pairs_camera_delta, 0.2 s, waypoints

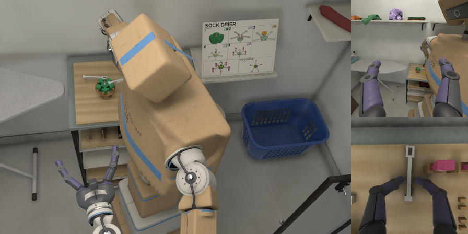R -237 -257 2030, -14 17 98, 99 -5 15, 23, tips 0 -20 146, 0 20 146. L -230 106 994, -31 -76 57, 95 -24 20, 126, tips 0 75 146, 0 -74 147. Base. Camera 1567, 9 -57 -82

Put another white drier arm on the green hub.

R: position x=+0 y=+0 z=+1 rotation rx=+0.1 ry=+0.0 rz=+0.0 thumb thumb_x=+0 thumb_y=+0 thumb_z=+0 index index_x=+0 index_y=-1 index_z=-1 | L: position x=+0 y=+0 z=+0 rotation rx=+0.0 ry=-0.1 rz=+0.0
